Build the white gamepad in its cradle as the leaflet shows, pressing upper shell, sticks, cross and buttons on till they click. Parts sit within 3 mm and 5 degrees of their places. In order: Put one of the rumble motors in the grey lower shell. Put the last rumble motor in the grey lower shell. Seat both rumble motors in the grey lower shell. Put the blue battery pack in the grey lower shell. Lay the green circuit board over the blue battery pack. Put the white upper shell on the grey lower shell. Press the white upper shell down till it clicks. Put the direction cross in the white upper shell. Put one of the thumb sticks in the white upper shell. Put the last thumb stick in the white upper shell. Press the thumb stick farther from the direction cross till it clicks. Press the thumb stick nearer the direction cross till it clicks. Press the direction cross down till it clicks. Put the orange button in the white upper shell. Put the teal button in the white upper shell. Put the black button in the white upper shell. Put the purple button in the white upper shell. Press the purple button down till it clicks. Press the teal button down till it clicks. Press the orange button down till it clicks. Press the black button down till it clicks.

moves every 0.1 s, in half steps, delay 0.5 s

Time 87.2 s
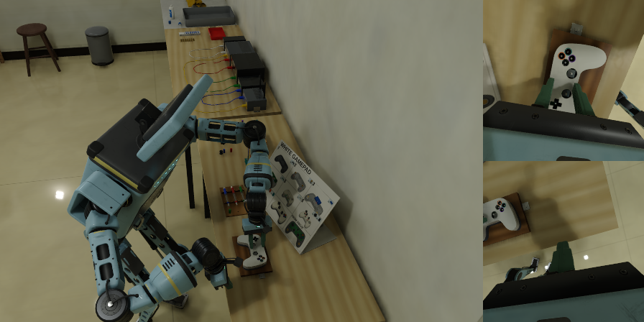C540 R496814452536593505513500401000e412779410 L521833510503599484402500480029e518753594

L502520500e498504494
L500514500
hold
hold
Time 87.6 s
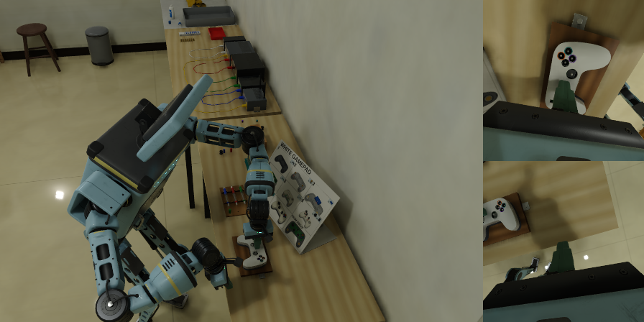C540 R496814452536593505513500401000e412779410 L521834510500600500402500480000e516753582

hold
hold
L500526500
L500538500
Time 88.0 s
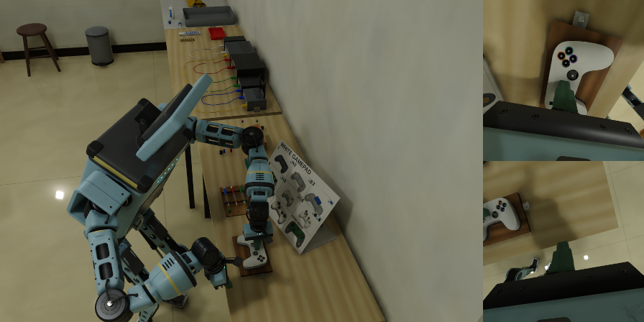C540 R496814453536593505513500401000e412779410 L521835510500600500402500480000e516753582

L500540500
hold
L504502498500500500510
L504502498500500500505
hold
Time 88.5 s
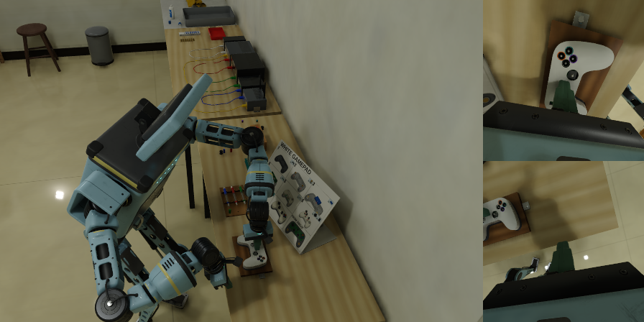C540 R495814453536593505513500401000e412778410 L521835510500600500402500480000e516753582

L500504500
hold
L502496500500500500537
L502484502
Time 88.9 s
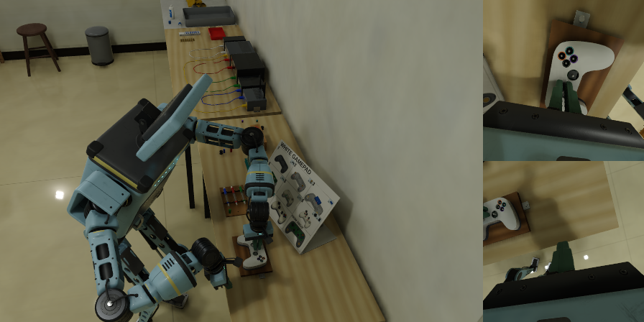C540 R496814452535593505513500401000e412779410 L522835510500600501402500480008e516753582

L499464514498496500500
L491446535498490500500
L485440557496484498500
L482440575494480498500
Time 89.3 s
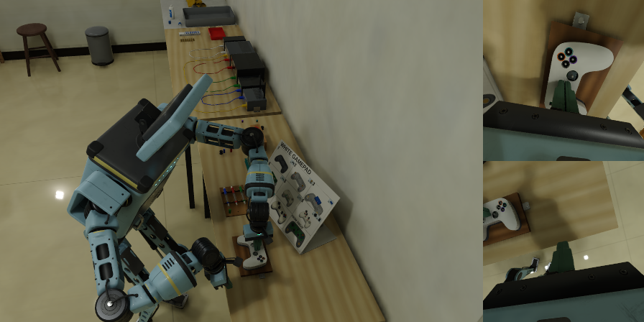C540 R496814452536593505513500401000e412779410 L522835510500600501402500480001e516753582

L479444587496476500500
L477450590496476500500e494462600
L477458592496474498500e488462601
L476468598496474498500
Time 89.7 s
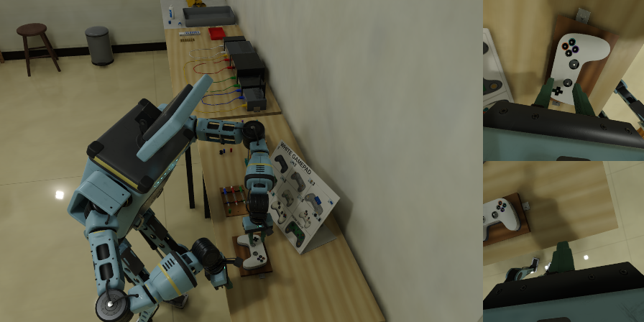C540 R496814452536593505513500401000e412779410 L520825517501600499404501473037e517746591

L476478600496474498500
L476490604496472496500
L476496604498472496500
L476500604498474496500e449508606
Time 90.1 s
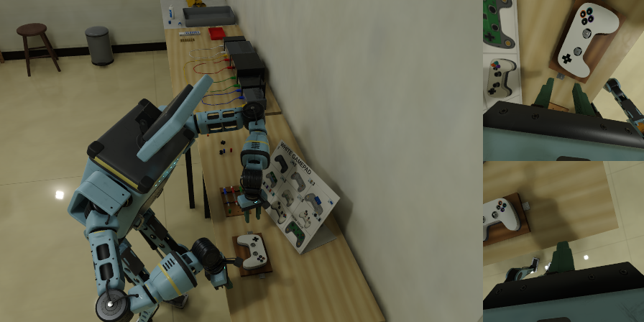C540 R496814452535593505513500401000e412779410 L515814537504600495410501456037e516738613

L494500602498474496500
L522500598498470496500
L538502599498470496500
L538500601496474494500
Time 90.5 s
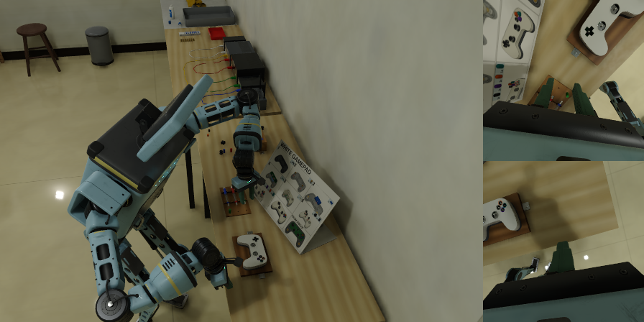C540 R496814452536593505513500401000e412779410 L510810559508599493422502438037e509738638

L530500605498476494500
L520500608498476496500
L512500607498478496500
L503500609498480496500
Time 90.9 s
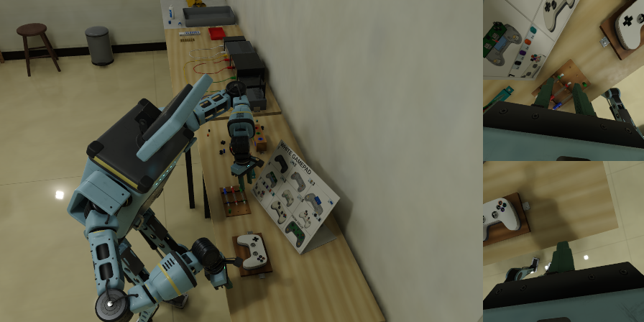C540 R496814452536593505513500401000e412779410 L512810581513599493437503423037e494743660

L492500608498480496500e386554541
L484500607498480496500e383560531
L476500604498480496500e384552519
L468502602500480496500e385546509
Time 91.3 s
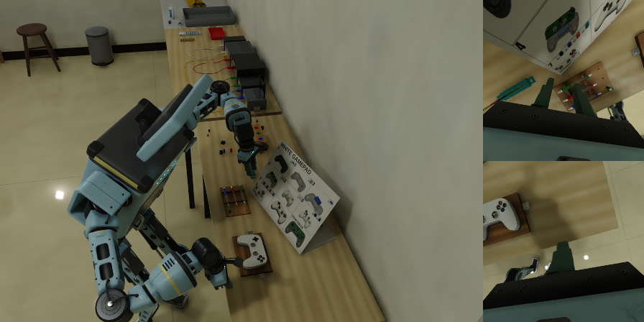C540 R496814452536593505513500401000e412779410 L517810604518598493452503413037e472753677

L458502599500480496500e384542499
L452500595498478496500e385542489
L445500592498476496500e383536481
L437502587498476496500e388528471
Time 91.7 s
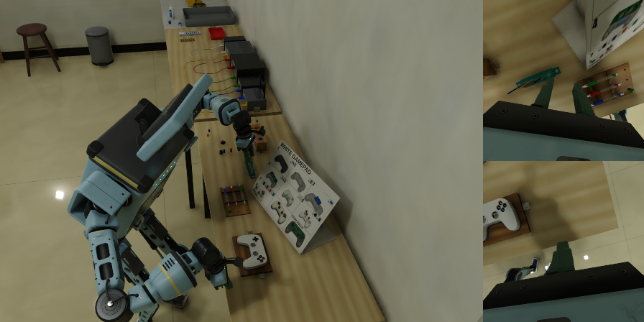C540 R496814453536593505513500401000e412779410 L514810627522597494465502406037e447765684

L442504572498480496500e406520469
L456508549498484496500e430514472
L467510534500486498500e452510478
L472510528500488498500e457504481
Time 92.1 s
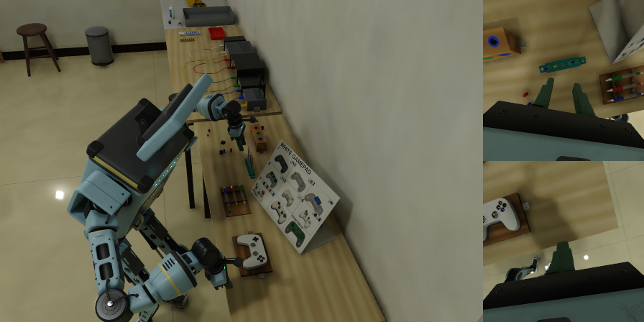C540 R496814452536593505513500401000e412778410 L503810648526597497481502402037e421774681

L472510528500488498500e453458490
Re500500500 L474512526500488498500e452398502
L482514523500490498500e467362507
L486516521500492498500e488354505
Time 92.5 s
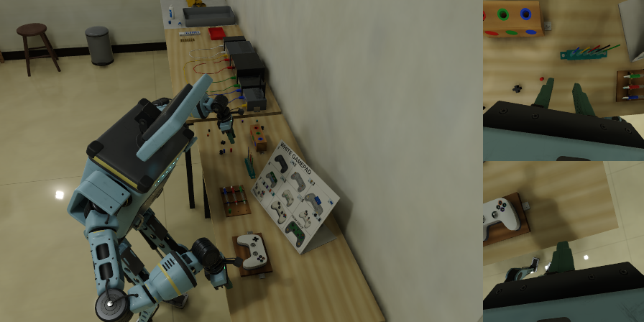C540 R496814452536593505513500401000e412778410 L493812660529596499495501400037e404778675

L486516519498492498500e504364498
L486516519498492498500e512386495
L486516519500492498500e517412493
L486516521500492498500e517434493
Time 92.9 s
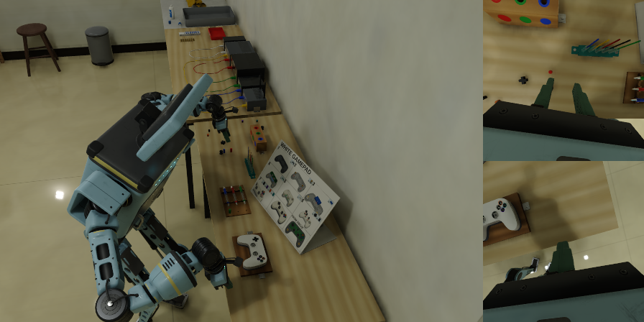C540 R496814452536593505513500401000e412779410 L487814666530595502504501400037e394760675

L483528539500488496500e512462495
L481546567500482496500e520472502
L482554579500478496500e538470507
L482554579500478494500e551470510
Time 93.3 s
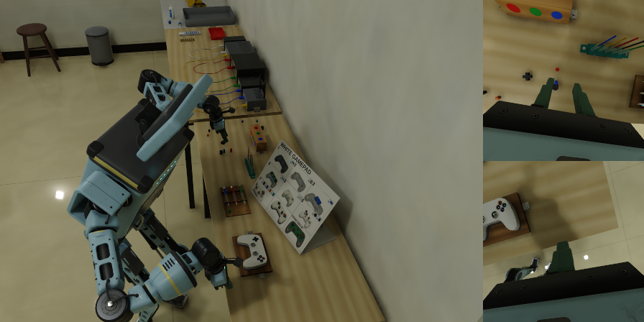C540 R496814452536593505513500401000e412778410 L484818671531595503510500400037e397734674

L485540561500484496500e547476510
L489526541500490498500e531490508
L494514522502494498500e512500505
Le502502502
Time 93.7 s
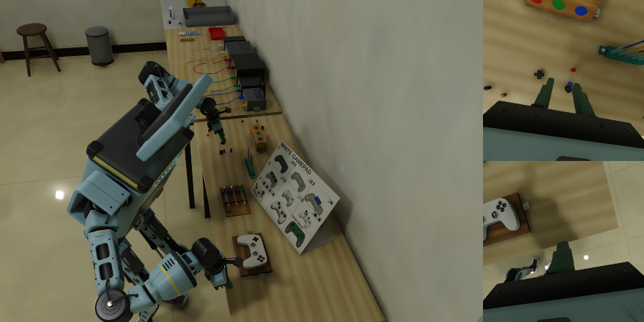C540 R496814452536593505513500401000e412778410 L480826683533594508523500403037e402726674

L500500502500500500500
hold
hold
hold
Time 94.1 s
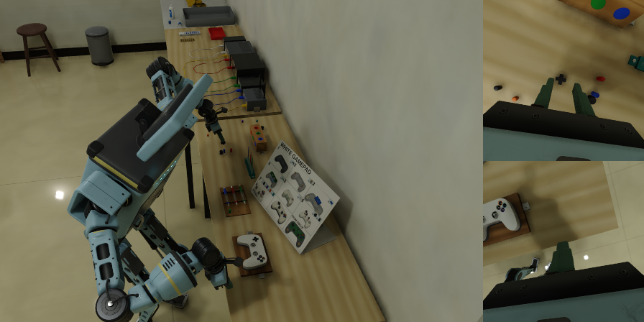C540 R496814452536593505513500401000e412778410 L477833693535593511531500405037e410723676

hold
L504506500
L506514500
L510524503
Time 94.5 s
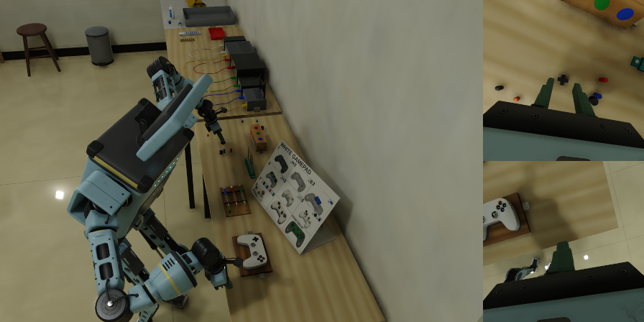C540 R496814452536593505513500401000e412778410 L477833693535593511531500405037e410723676

L512532505
L510528505
L508518503
hold
L500502500
hold
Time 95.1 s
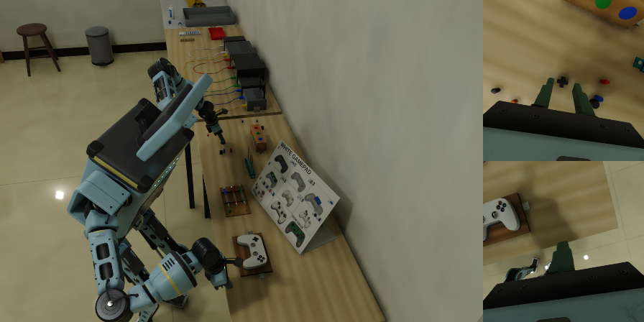C540 R496814452536593505513500401000e412778410 L479837694535593511531500405037e412728678

hold
hold
hold
hold
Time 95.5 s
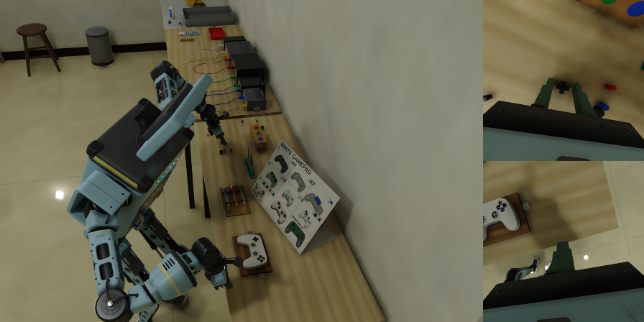C540 R496814452536593505513500401000e412778410 L480840694535593511531500405037e413730679

L500500500500500500481
hold
hold
L500500500500500500492
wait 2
L500494500
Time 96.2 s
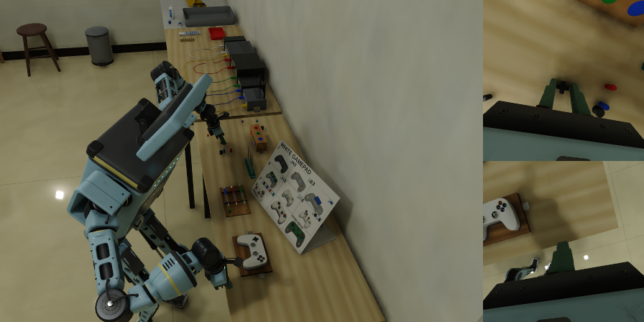C540 R496814452536593505513500401000e412778410 L480840694535593511531500405023e413730679

L500480498
L503464484
L509450457
L515442433
L518440419500502500500
L526440420
L536436429498502500500
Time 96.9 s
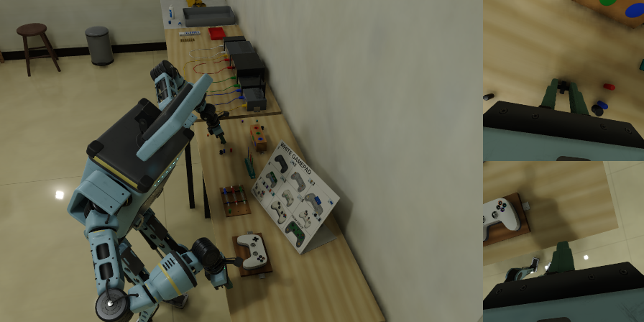C540 R496814453536593505513500401000e412778410 L480837694535593511531500405023e412727678

L549434440
L562434451500502500500e532492507
L572436452500504500500e543500513
L573442446
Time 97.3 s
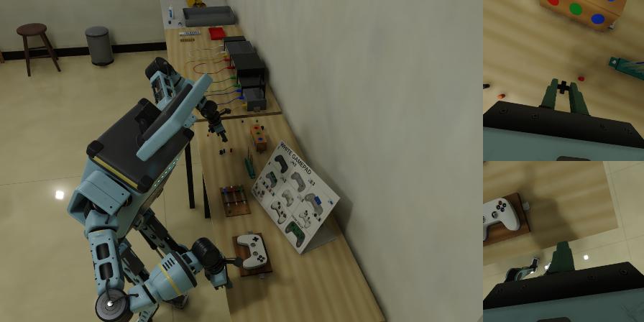C540 R496814452536593505513500401000e412778410 L484825679535593512531500405023e407723675

L571452435
L568462425498502500500
L563470419
L559478412
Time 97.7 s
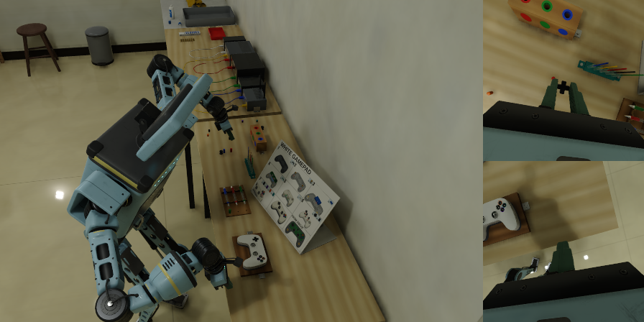C540 R496814452535593505513500401000e412778410 L496810666535593511529500404023e414720676

L552488406500502498500e603550512
L544492401
L536496399
L528498396498502500500
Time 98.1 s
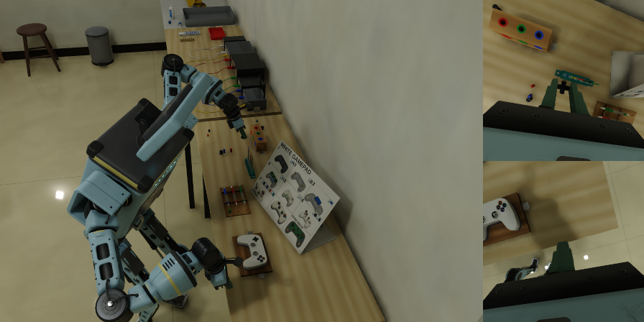C540 R496814452536593505513500401000e412778410 L510801654534593510528500404023e426722679

L520500393
L512502393
L503502392e620616429
L493500391500502502500e609596414
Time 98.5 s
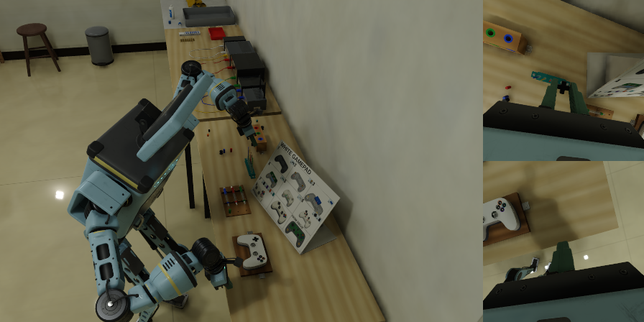C540 R496814452535593505513500401000e412779410 L522797631535593510527500404023e455736681

L484500392e598560405
L476502392e590528403
L466502395500502500500e580502404
L458504398500504500500e570486405
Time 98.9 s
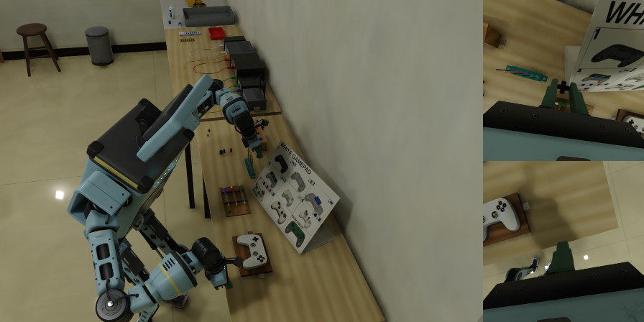C540 R496814453535593505513500401000e412779410 L526797607535593509526499403023e482761671

L458514402e559478410
L459528407500502502500e549476410
L475542410500504502500e539476415
L501550408e532474420
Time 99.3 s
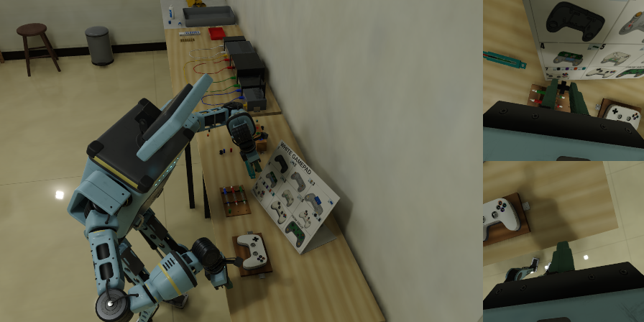C540 R496814452535593505513500401000e412779410 L522797584535593509525500403023e502768649

L517554409e526476424
L523558412498502500500e516498419
L523560412e510520423
L521562411
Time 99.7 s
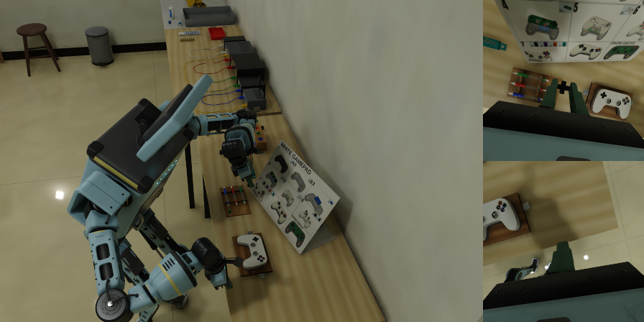C540 R496814452536593505513500401000e412778410 L514802562536593509523500403023e513763629

L521558415498504500500
L518556421
L515550443
L508540473
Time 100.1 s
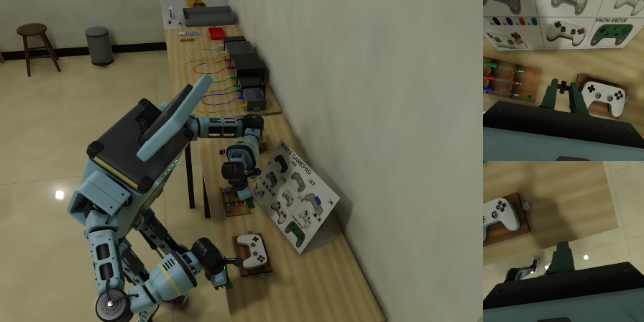C540 R496814452536593505513500401000e412778410 L517814543536593509522501402023e517762610

L503526492
L500512500
hold
hold
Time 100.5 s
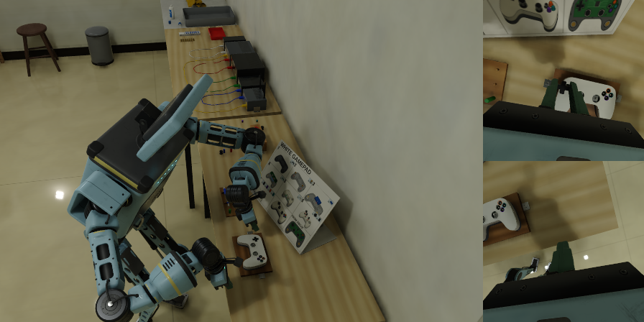C540 R496814452536593505513500401000e412779410 L521827525536593508520500402023e516769595

hold
hold
hold
hold
